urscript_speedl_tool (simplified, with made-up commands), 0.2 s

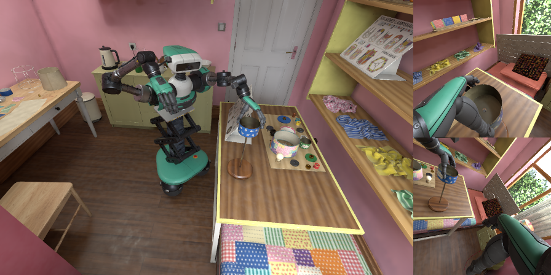R -164 478 799, 0 100 0, 70 0 -71, 96, tips 15 -12 123, 21 106 124, 4 106 125, -13 107 122, -28 104 102. L 229 570 794, -16 90 -40, -88 6 48, 96, tips 9 8 123, 21 -117 117, 3 -107 122, -15 -102 121, -28 -115 95. Base. Camera 1705, 2 64 77, 100 -3 0

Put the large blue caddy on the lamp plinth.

right: speedl(in_tool([0.000, 0.000, 0.000, 0.00, 0.00, 0.00]), a=5)
right: rq_move(0)
right: set_thumb([0.000, 0.000, 0.000])
right: set_index([0.000, 0.000, 0.000])
right: set_middle([0.000, 0.000, 0.000])
right: set_ring([0.000, 0.000, 0.000])
right: set_little([0.000, 0.000, 0.000])
left: speedl(in_tool([-0.013, 0.003, 0.021, 0.00, 0.00, 0.00]), a=5)
left: rq_move(15)
left: set_thumb([0.000, 0.000, 0.000])
left: set_index([0.000, 0.000, 0.000])
left: set_middle([0.000, 0.000, 0.000])
left: set_ring([0.000, 0.000, 0.000])
left: set_little([0.000, 0.000, 0.000])
set_base([0.000, 0.000, 0.00])
